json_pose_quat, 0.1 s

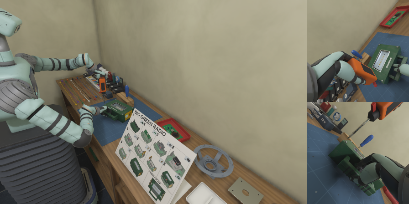R 445 24 45, 40 13 -91, 86 30 42, 14, tips 14 25 104, 18 52 105, 4 53 105. L 460 114 266, -5 -1 -100, -100 2 5, 37, tips 6 -16 106, 23 -66 109, 0 -66 112. Base. Camera 198 -950 738, 48 71 -51, 84 -54 4
{"right": {"position": [0.445, 0.024, 0.045], "rotation": [0.127, 0.564, 0.797, 0.173], "gripper": 0.014, "thumb": [0.014, 0.025, 0.104], "index": [0.018, 0.052, 0.105], "middle": [0.004, 0.053, 0.105]}, "left": {"position": [0.460, 0.114, 0.266], "rotation": [0.021, 0.700, -0.714, -0.013], "gripper": 0.037, "thumb": [0.006, -0.016, 0.106], "index": [0.023, -0.066, 0.109], "middle": [0.000, -0.066, 0.112]}, "base": [0.000, 0.000, 0.000]}

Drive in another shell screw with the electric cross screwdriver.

{"right": {"rotation": [0.128, 0.564, 0.797, 0.175], "gripper": 0.000, "thumb": [0.015, 0.037, 0.101], "index": [0.017, 0.042, 0.101], "middle": [0.004, 0.048, 0.103]}, "left": {"position": [0.464, 0.102, 0.275], "rotation": [0.021, 0.687, -0.726, -0.014], "gripper": 0.023, "thumb": [0.010, -0.052, 0.097], "index": [0.021, -0.053, 0.107], "middle": [0.001, -0.052, 0.110]}}
